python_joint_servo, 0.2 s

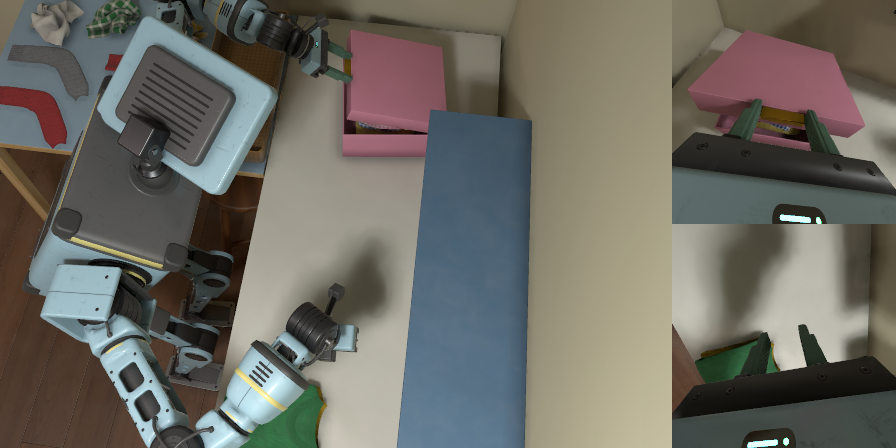R joints 130 54 -86 111 95 -84 -34, 517 -228 994, 21 17 -96, 98 0 21, 40. L joints 143 108 -102 138 57 -60 44, 443 470 1000, 80 10 -60, 13 -99 0, 60. Torso joints 367. Base. Camera 578 -639 2399, -7 43 -90, 99 13 -1
right.servo_j([2.272, 0.941, -1.501, 1.929, 1.663, -1.475, -0.589])
right.gripper.move(0.040)
left.servo_j([2.492, 1.888, -1.789, 2.411, 0.997, -1.047, 0.774])
left.gripper.move(0.060)
torso.move(0.367)
base.move(0.000, 0.000, 0.000)

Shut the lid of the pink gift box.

right.servo_j([2.272, 0.941, -1.501, 1.928, 1.663, -1.474, -0.590])
left.servo_j([2.473, 1.901, -1.808, 2.422, 0.966, -1.026, 0.782])
left.gripper.move(0.058)
